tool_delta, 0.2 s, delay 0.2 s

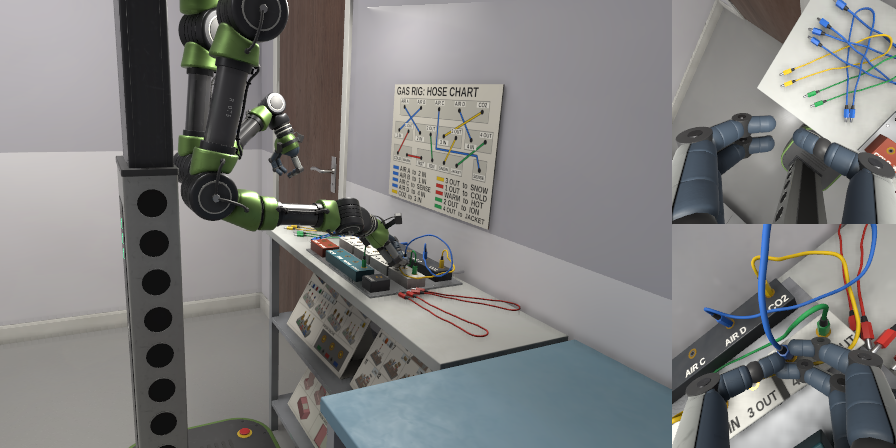R 198 430 1331, 70 71 12, -7 24 -97, 0, tips 0 -8 127, 12 12 132, -12 -3 129. L -159 274 1744, -5 94 34, 79 24 -56, 17, tips 0 17 129, 12 -16 131, -12 -16 131. Base. Camera 1334, 1 24 97, 100 -3 0

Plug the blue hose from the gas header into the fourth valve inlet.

R498500500500500500500t500515489i500482489m500491493 L500500500500500500501t500500500i500500500m500500500 B500500500
